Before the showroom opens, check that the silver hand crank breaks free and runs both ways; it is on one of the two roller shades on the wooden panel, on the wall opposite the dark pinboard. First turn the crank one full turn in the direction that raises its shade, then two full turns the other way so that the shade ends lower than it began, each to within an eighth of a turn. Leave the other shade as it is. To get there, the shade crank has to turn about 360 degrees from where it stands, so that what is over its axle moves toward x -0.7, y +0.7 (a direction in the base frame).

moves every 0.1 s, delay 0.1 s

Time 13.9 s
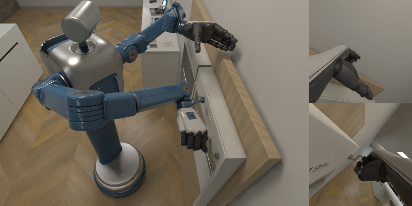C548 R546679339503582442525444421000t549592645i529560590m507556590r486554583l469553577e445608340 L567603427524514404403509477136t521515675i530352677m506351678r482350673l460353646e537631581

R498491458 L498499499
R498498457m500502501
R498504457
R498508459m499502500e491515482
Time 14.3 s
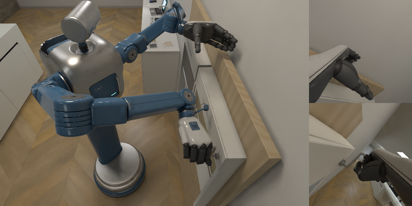C548 R546676322503582442525444421000t549592645i529559590m508557591r486554583l469553577e439606335 L567603426524514404403509477136t521515675i530352677m506351678r482350673l460353646e537631581

R498512462e492523479
R497518465m500499500
R497526470 L497498500
R497535476
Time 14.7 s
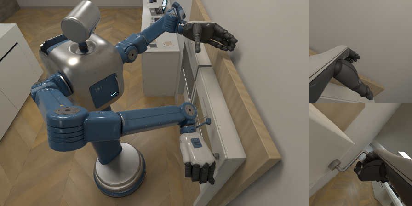C548 R546681307503582443525444421000t549592645i529559590m508558591r486554583l469553577e434612327 L567602426524514404403509477136t521515675i530352677m506351678r482350673l460353646e537632581

R498542488
R498544499
R498541511
R498538519 L498499502
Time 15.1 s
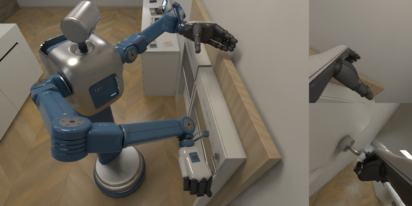C548 R546699303503583444525445420000t549592645i529559590m508558591r486554583l469553577e436622324 L567603425524515404403509477136t521515675i530352677m506351678r482350673l460353646e537632581

R498533525
R497530529
R497523534
R497516539e522508518
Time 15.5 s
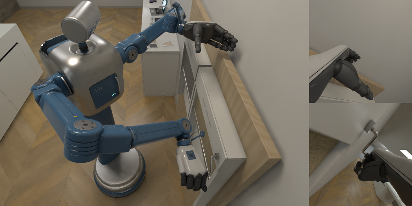C548 R546710313504582444525445421000t549592645i529559590m508558591r486554583l469553577e441627326 L567603426524514404403509477136t521515675i530352677m506351678r482350673l460353646e537633581

R497506541e522502521
R497498542
R498490542
R498484540
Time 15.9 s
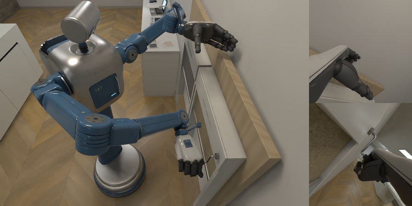C548 R545712329504582443525444421000t549592645i529560590m508557591r486554583l469553577e448628332 L567603426524514404403509477136t521515675i530352677m506351678r482350673l460353646e537632581

R497478535m499500499
R497473531
R498468525
R498463519
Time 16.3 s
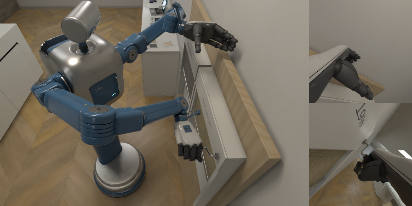C548 R545703342504582443525444421000t549592645i529560590m507557590r486554583l469553577e451623338 L567603426524514404403509477136t521515675i530352677m506351678r482350673l460353646e537632581

R498460511
R498458502m501500500e494475508
R498460491e490475504
R498463481
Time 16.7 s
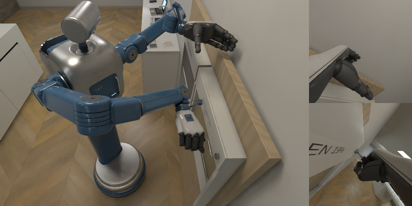C548 R545687345504582443525444421000t549592645i529560590m508556590r486554583l469553577e449614341 L567603426524514404403509477136t521515675i530352677m506351678r482350673l460353646e537632581

R498470472m500501501
R498477465m500502501
R498487460
R498494457 L498499499
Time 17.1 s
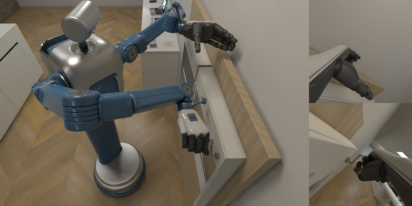C548 R546676334503582442525443421000t549592645i529559590m508556590r486554583l469553577e443606339 L567603426524514404403509477136t521515675i530352677m506351678r482350673l460353646e537631581

R498501457m499502501
R498505459
R497510461 L497498501
R497514463
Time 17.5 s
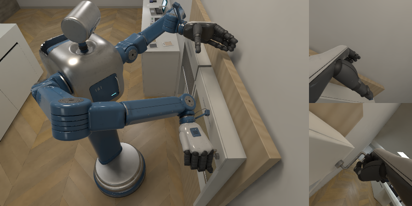C548 R546678314503582442525444421000t549592645i529559590m507558591r486554583l469553577e436608331 L567603426524514404403509477136t521515675i530352677m506351678r482350673l460353646e537632581

R497521467m500499500
R497529472
R497539482 L498499499
R498544492
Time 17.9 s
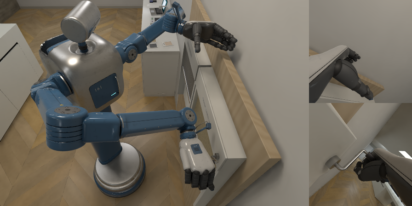C548 R546685303503583444525445420000t549592645i529559590m507558591r486554583l469553577e434611327 L567602426524514404403509477136t521515675i530352677m506351678r482350673l460353646e537632581

R499543504
R499540514
R498537523
R497533527
